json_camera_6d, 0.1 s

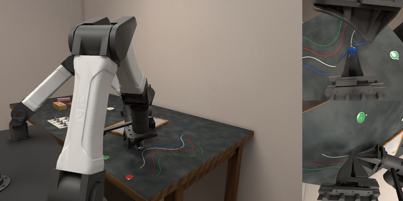R -78 167 791, -1 74 68, -32 -64 70, 0. L -45 176 838, 21 87 -44, -94 6 -34, 24. Camera 394, 1 -97 -23
{"right": {"position": [-0.078, 0.167, 0.791], "rotation": [-0.946, 0.214, -0.242, -0.323, -0.642, 0.695], "gripper": 0.000}, "left": {"position": [-0.045, 0.176, 0.838], "rotation": [0.268, -0.482, -0.834, -0.940, 0.059, -0.336], "gripper": 0.024}}

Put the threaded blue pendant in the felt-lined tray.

{"right": {"position": [-0.089, 0.162, 0.800], "rotation": [-0.929, 0.234, -0.287, -0.370, -0.622, 0.690], "gripper": 0.000}, "left": {"position": [-0.048, 0.164, 0.858], "rotation": [0.278, -0.444, -0.852, -0.933, 0.087, -0.349], "gripper": 0.023}}
